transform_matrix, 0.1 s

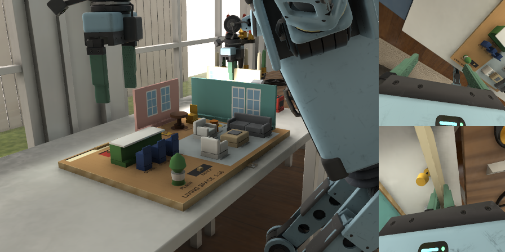R 289 -586 120, 0 0 -100, -41 -91 0, 10. L 385 376 269, 0 1 -100, 0 -100 -1, 110. Base. Camera 136 962 393, 20 -93 -30, -98 -21 -3
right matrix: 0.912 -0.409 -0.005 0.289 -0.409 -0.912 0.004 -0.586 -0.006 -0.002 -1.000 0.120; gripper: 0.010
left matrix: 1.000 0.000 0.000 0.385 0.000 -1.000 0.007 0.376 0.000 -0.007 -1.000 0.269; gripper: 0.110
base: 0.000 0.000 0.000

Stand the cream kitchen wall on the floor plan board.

right matrix: 0.916 -0.402 -0.005 0.288 -0.402 -0.916 -0.004 -0.584 -0.003 0.006 -1.000 0.163; gripper: 0.007
